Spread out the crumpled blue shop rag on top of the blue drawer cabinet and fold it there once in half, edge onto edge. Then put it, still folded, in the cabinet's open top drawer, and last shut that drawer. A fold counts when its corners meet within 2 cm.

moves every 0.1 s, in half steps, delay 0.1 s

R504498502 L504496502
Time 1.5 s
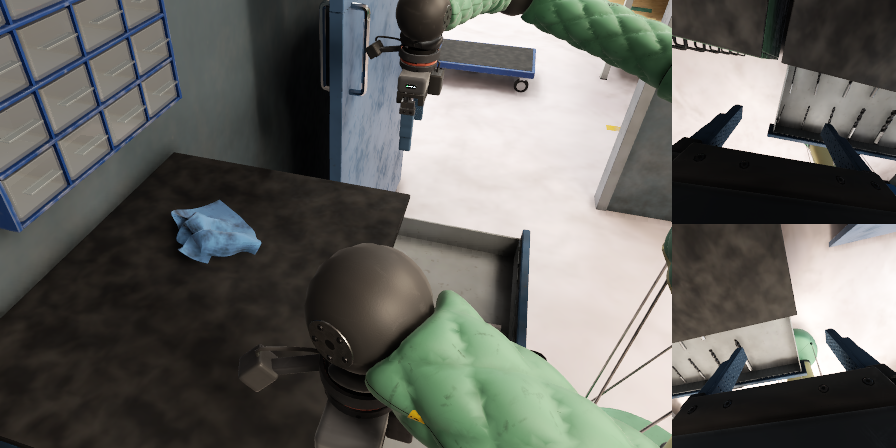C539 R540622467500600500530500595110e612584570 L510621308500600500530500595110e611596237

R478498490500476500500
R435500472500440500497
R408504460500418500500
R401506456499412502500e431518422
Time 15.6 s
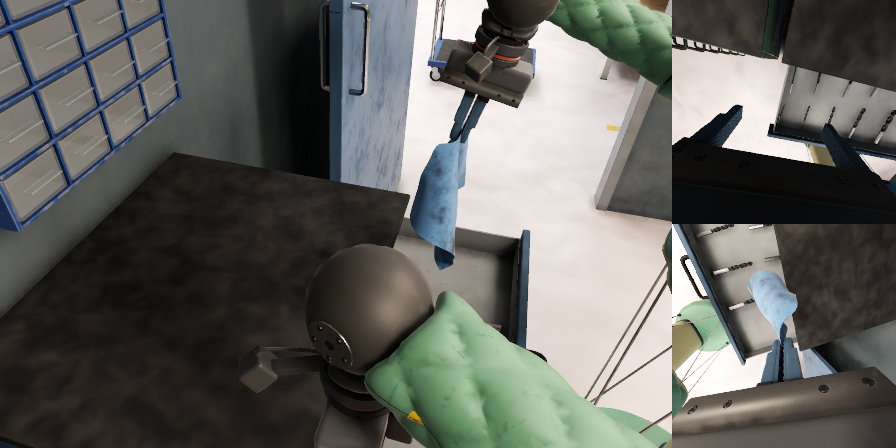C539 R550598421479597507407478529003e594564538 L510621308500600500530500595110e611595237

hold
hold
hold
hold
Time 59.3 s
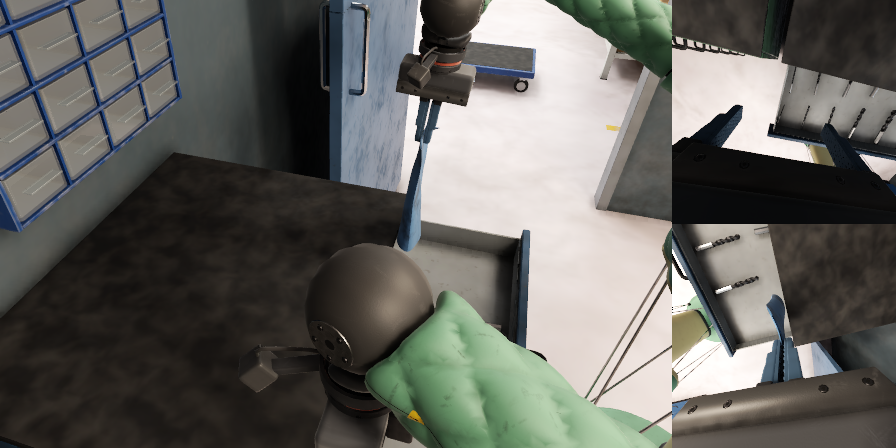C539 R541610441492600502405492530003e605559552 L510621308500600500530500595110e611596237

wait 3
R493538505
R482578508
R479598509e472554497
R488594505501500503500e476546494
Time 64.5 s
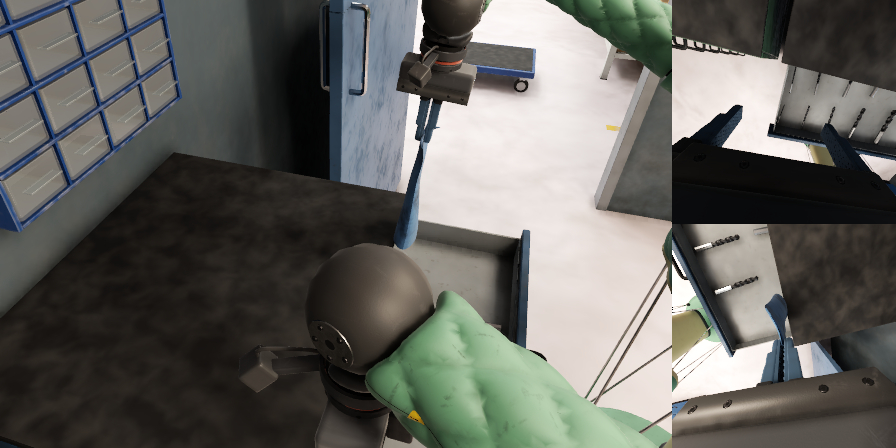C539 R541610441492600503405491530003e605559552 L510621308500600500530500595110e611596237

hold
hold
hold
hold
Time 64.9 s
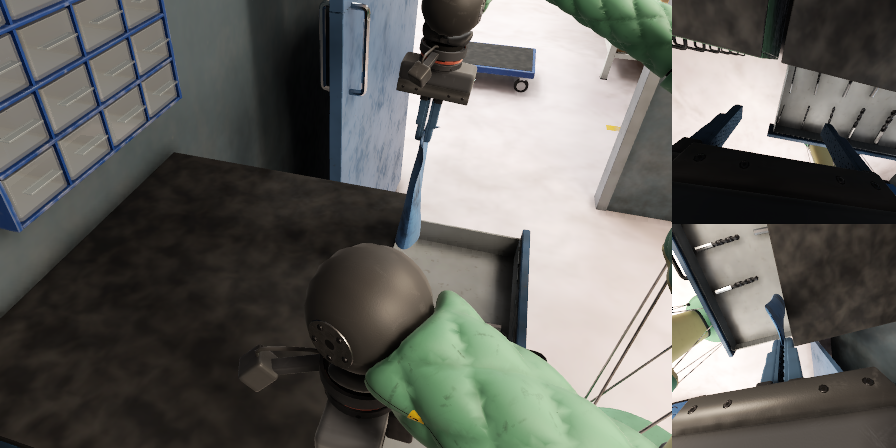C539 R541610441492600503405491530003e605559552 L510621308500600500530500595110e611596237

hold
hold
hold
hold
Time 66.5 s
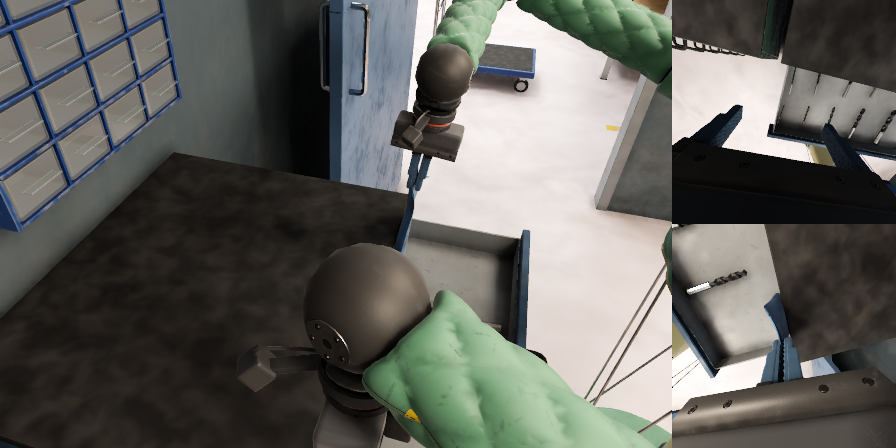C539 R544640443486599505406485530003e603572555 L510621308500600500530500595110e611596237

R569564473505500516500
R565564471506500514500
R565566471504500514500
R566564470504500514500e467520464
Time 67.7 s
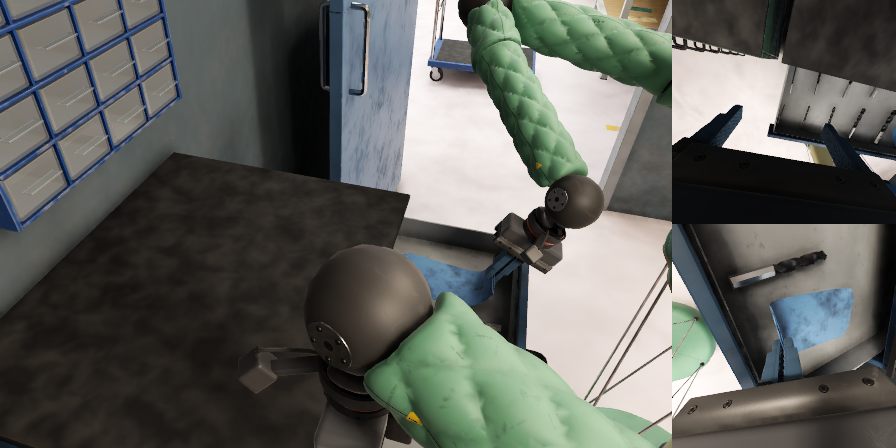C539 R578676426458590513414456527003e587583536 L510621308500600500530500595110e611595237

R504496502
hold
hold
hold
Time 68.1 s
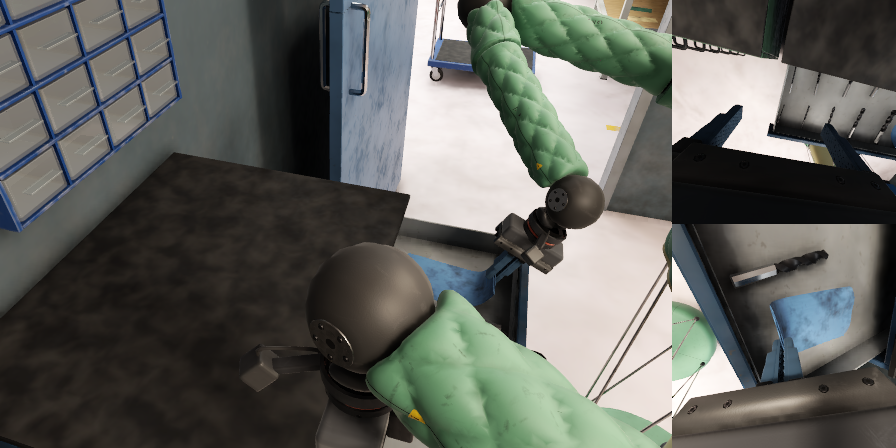C539 R579675426458590513414456527003e587583536 L510621308500600500530500595110e611596237

hold
R501498503
hold
hold
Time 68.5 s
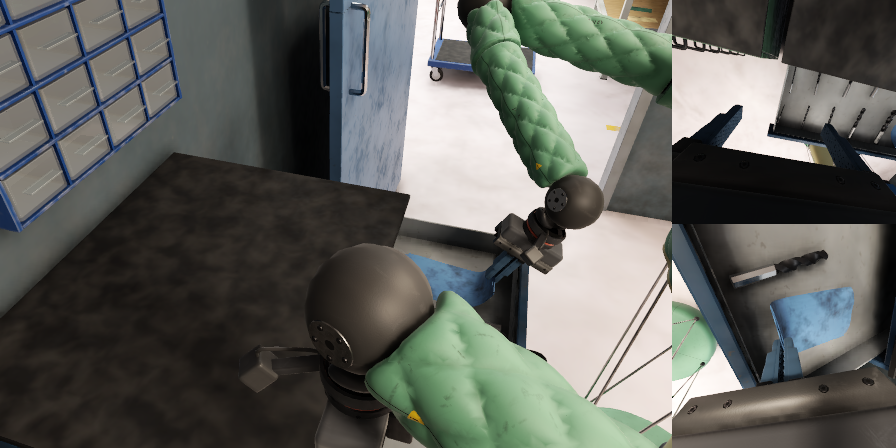C539 R578676426459590513414457527003e587583536 L510621308500600500530500595110e611595237

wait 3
R504496500500500500511
R504494500500500500513
R504488500
R510480498
R521460495
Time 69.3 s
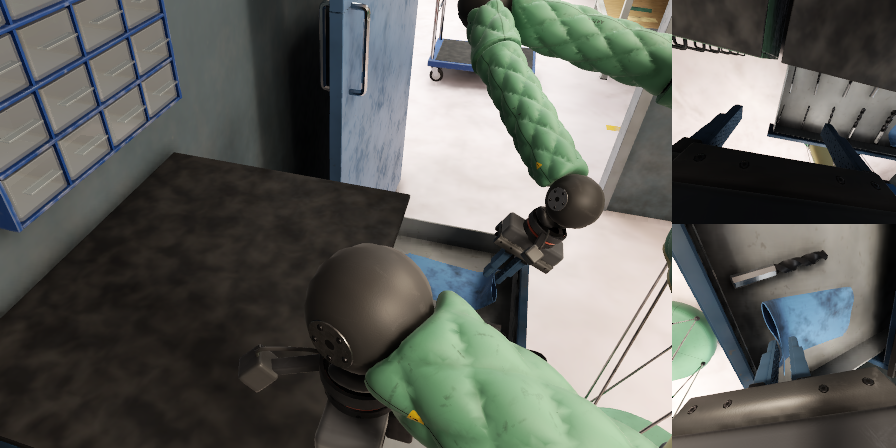C539 R579674426459590513414457527016e587582536 L510621308500600500530500595110e611595237

R525440495500500500526
R511432506497500489500e524464524
R493430517493500478532
R482432525491500475500
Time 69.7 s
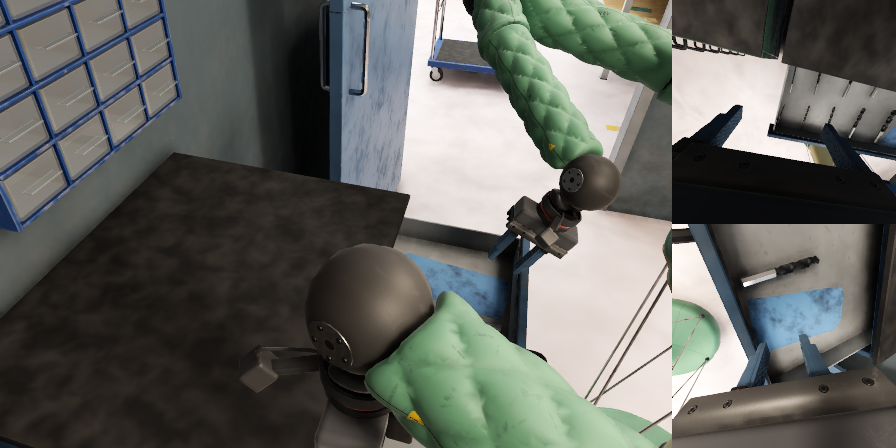C539 R581662426464592512412462528052e592574541 L510621308500600500530500595110e611596237

R481432526491500475532
R483436523491500475500
R485438519492500477500
R492458511496500486500
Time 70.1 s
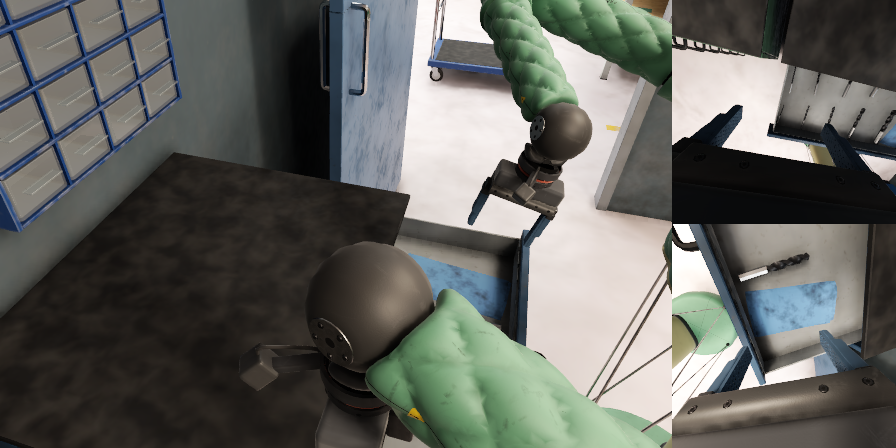C539 R577648431482598505406481530095e600573552 L510621308500600500530500595110e611596237

R497482505499500493500
R501494503
R501496503500500500500
R504498502
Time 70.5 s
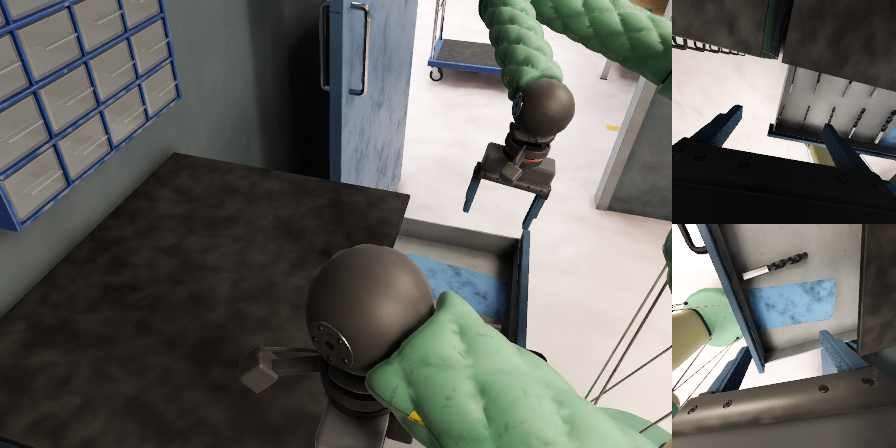C539 R576644432487599504405487530095e601573553 L510621308500600500530500595110e611596237

R504498502
hold
hold
R525518475502500508475e476494464
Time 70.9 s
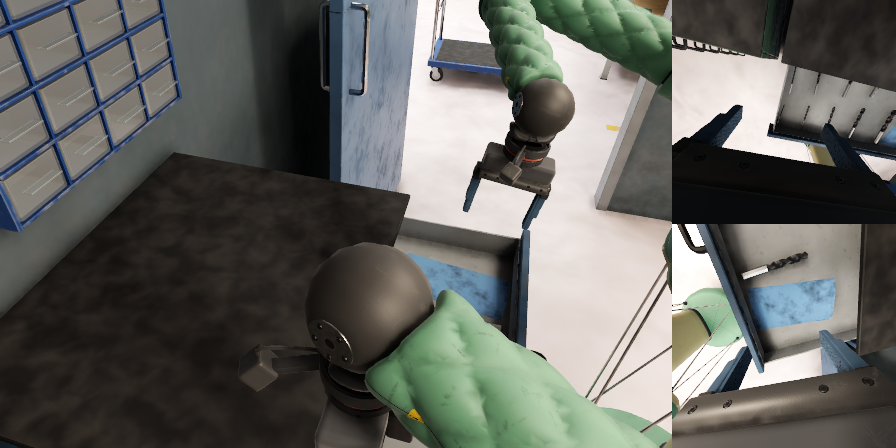C539 R576644432487599504405486530095e601573553 L510621308500600500530500595110e611596237

R546536448505500516460
R556544433507500522460
R553542435507500522460 L503498499
R553544440506500519464
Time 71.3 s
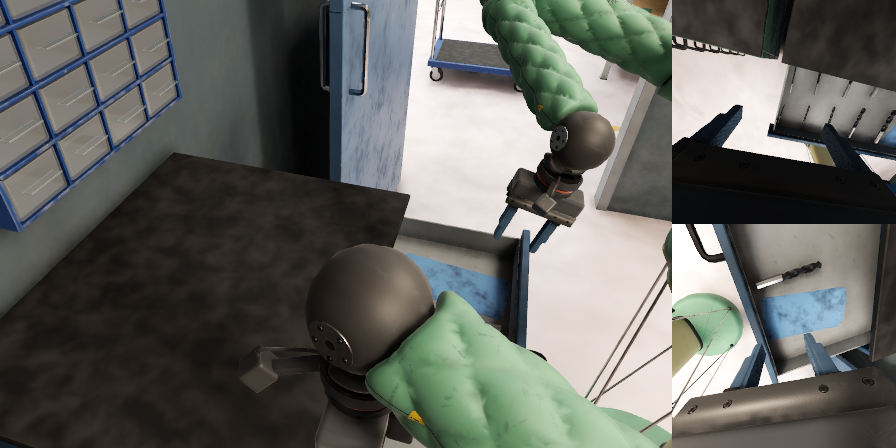C539 R586653419473596509408472529052e591570536 L510621308500600500530500595110e611596237

R553546442506500519460
R548552449506500519470
R539560457503500515500
R522576476502500508500e465542434
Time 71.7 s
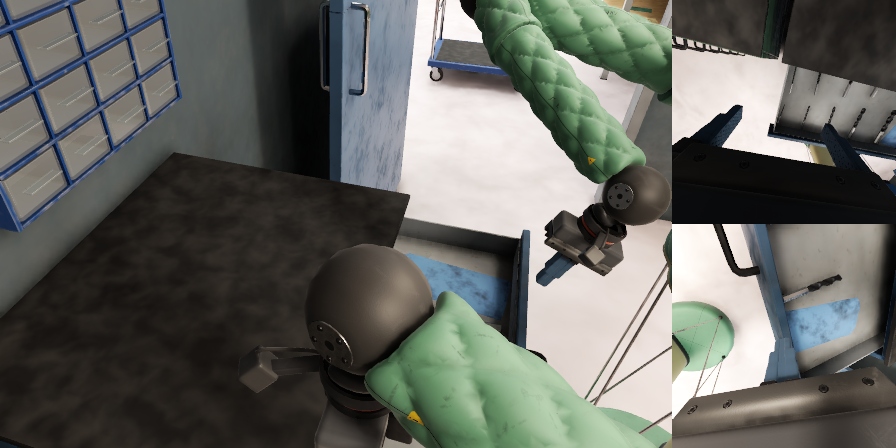C539 R596665408461591513413459528000e580572513 L510621308500600500530500595110e610595237

R504584493 L503496504
R480558508
R459522517
R435502524
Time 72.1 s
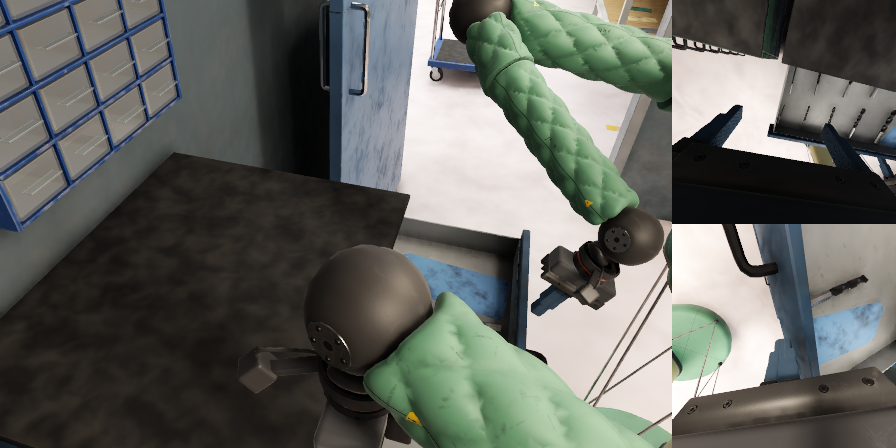C539 R592678408460591513414458527000e578579511 L510621308500600500530500595110e610595237

R416498530e516498554
R402498534e518498555
R401498533e517496550
R402498534e514502537 L502498501
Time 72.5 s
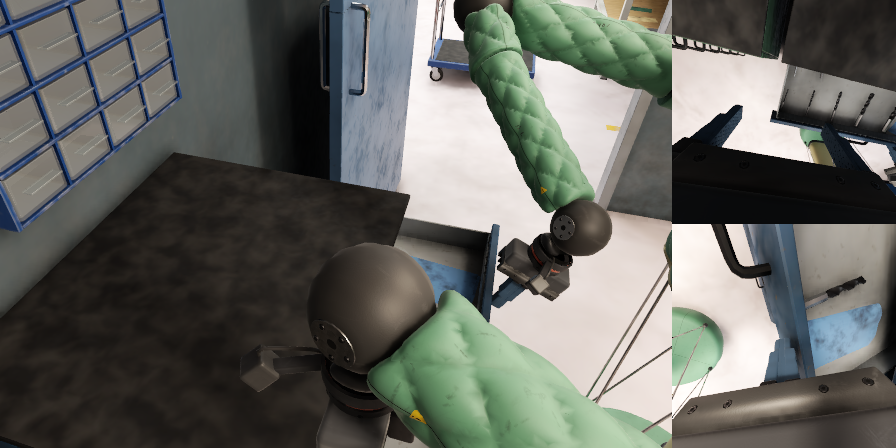C539 R572678414460591513413458527000e582579522 L510621308500600500530500595110e610595237

R405496533e512504533
R405496533e510508528
R405496533e508508523
R405496533499500502500e506512519
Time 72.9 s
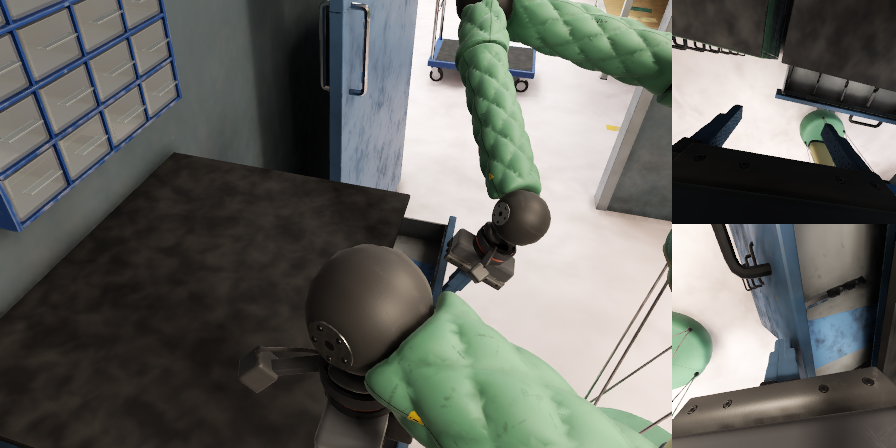C539 R552678420460591513413458527000e585579529 L510621308500600500530500595110e611596237

R411496532e503514515
R438496523e500508504
R463496514
R475494509
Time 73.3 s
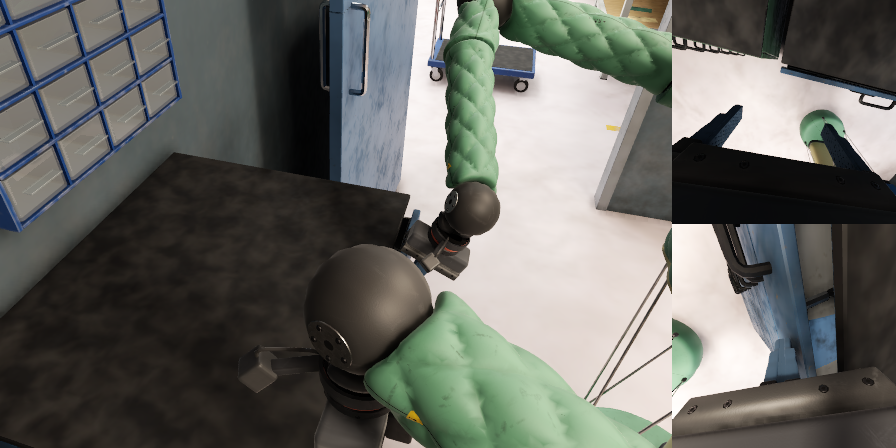C539 R537679425460591512413458527000e586580532 L510622308500600500530500595110e611596237

R477494508
R479494509
R480496508 L503496504
R488498505
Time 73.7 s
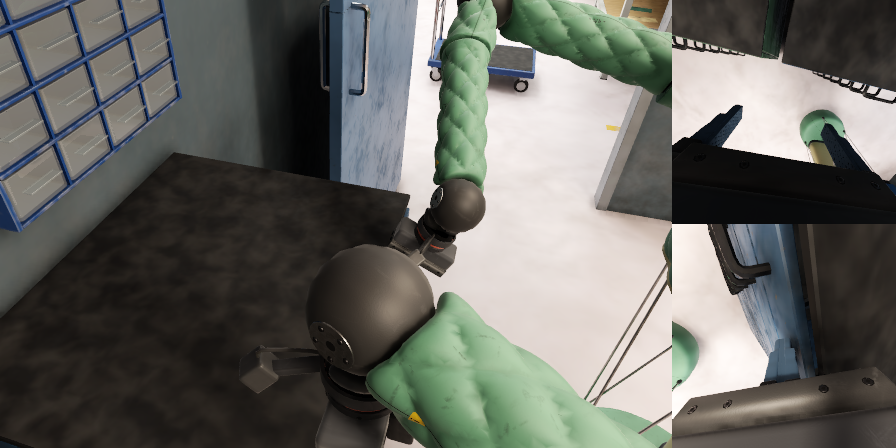C539 R533678426460591512413458527000e586580533 L510621308500600500530500595110e611596237

hold
hold
L499498502
R496494503
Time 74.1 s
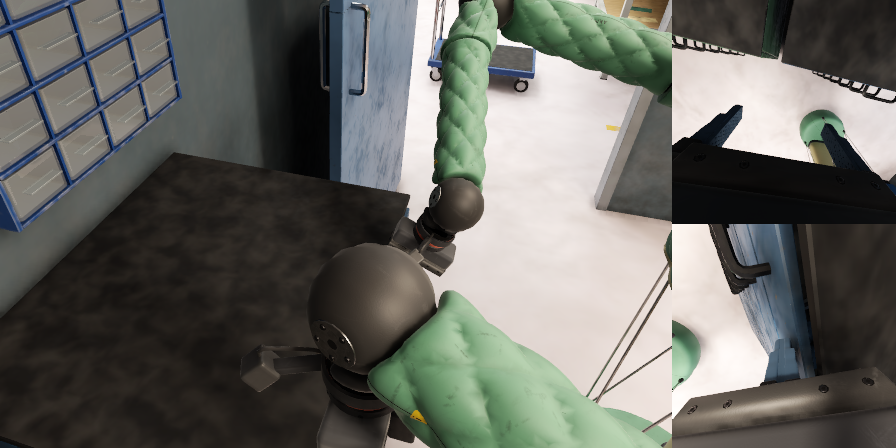C539 R533678426461591512413459527000e586581533 L510621308500600500530500595110e610595237

R530478491
R568458479501500503525e500470487
R583440476498498495500e506462489
R570430479496500486540
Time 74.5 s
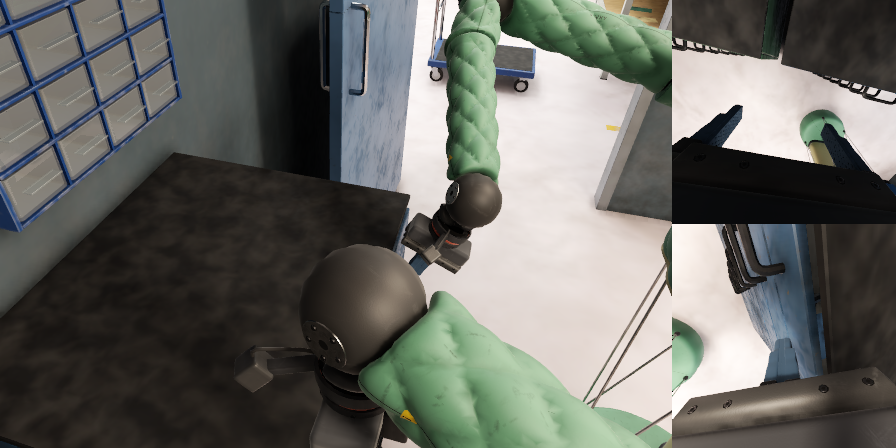C539 R543671423462592512412460527006e587575532 L509621308500600500530500595110e610596237

R556426485495500484540
R547424489494500481540
R542422489494500481534
R540426489494500481500e509482505
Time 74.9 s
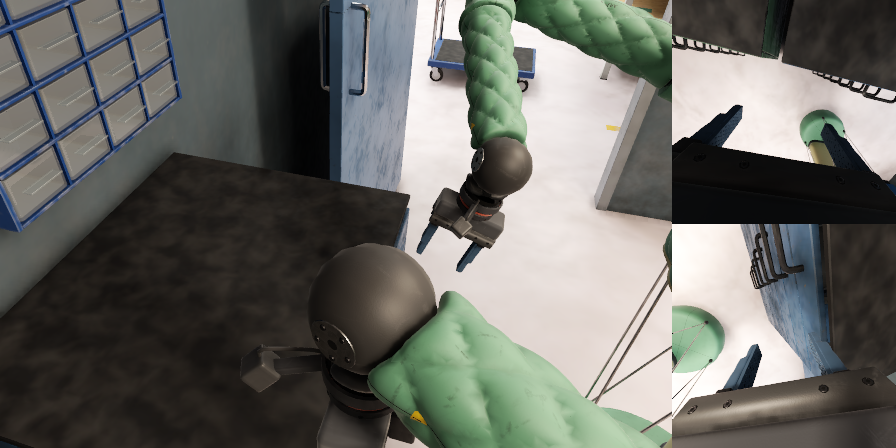C539 R553655420474596508408473529080e591569535 L510621308500600500530500595110e611596237

R527454492495500488500e504488497
R511482497
hold
hold
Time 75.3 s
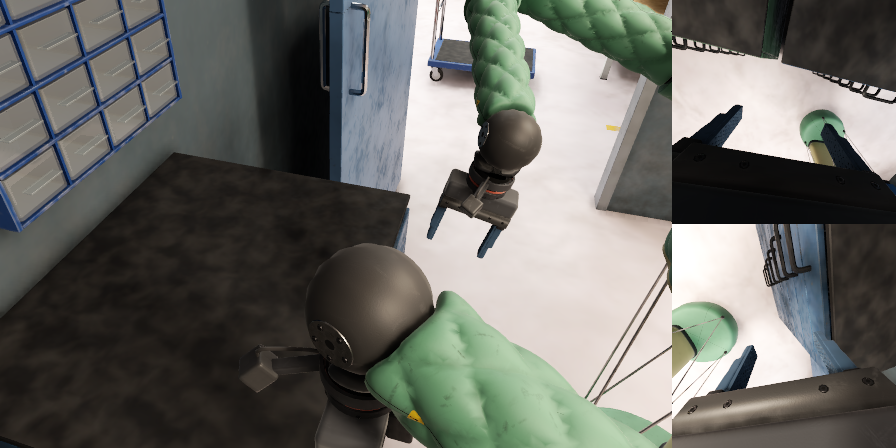C539 R556649419479598506407478529080e592566536 L510621308500600500530500595110e611596237

hold
hold
hold
hold
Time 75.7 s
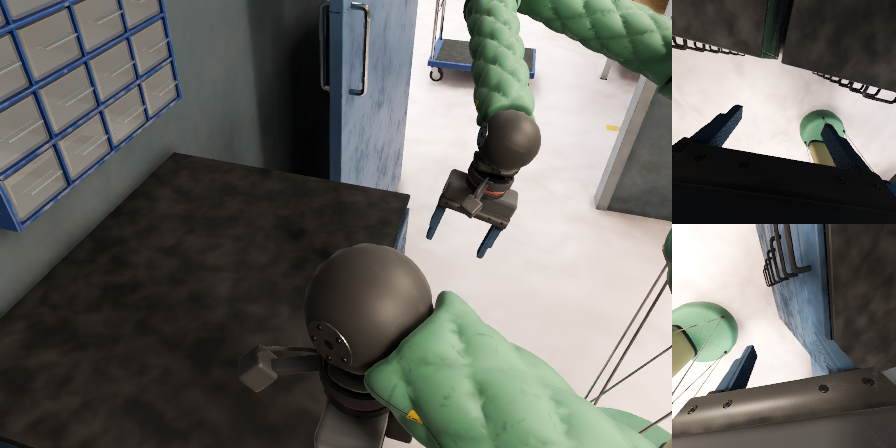C539 R556649419479598506407478529080e592566536 L510621308500600500530500595110e611596237

hold
hold
hold
hold
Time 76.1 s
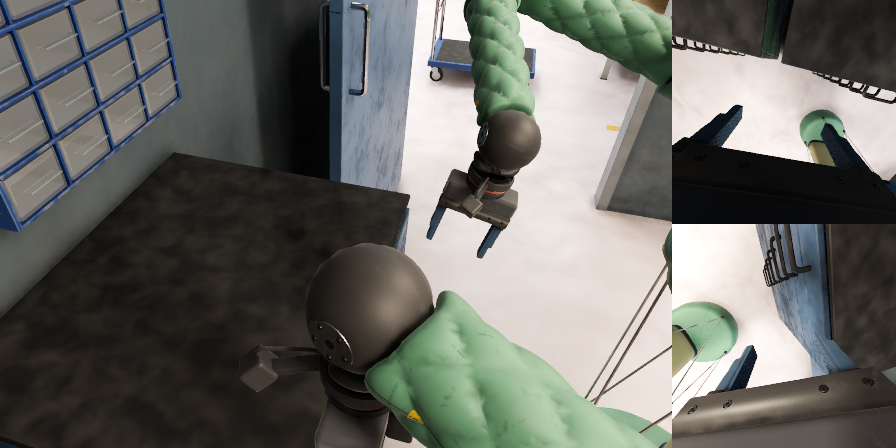C539 R556649419479598506407478529080e592566536 L510621308500600500530500595110e611596237

done
